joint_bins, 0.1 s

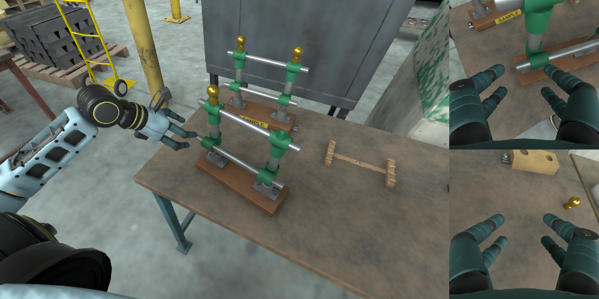R joints -10 35 10 113 6 -64 105, 505 -476 87, 65 -41 -64, -24 -91 34, 51, tips 19 -34 131, 19 33 131, -19 34 131, -19 -33 131. L joints -15 58 22 128 72 -67 80, 469 307 202, 61 -35 -71, -53 -85 -3, 51, tips 19 34 131, 19 -34 131, -19 -33 131, -19 34 131. Torso joints 752. Base. Camera 124 31 610, 61 26 -75, 40 -92 0

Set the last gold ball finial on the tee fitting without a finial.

136 129 133 113 135 133 129 117 128 128 128 128 128 128 128 128 128 128 128 128 128 128 128 128 128 128 128 118 128 128 128 128 128 128 128 128 128 128 128 128 129 128 128 128
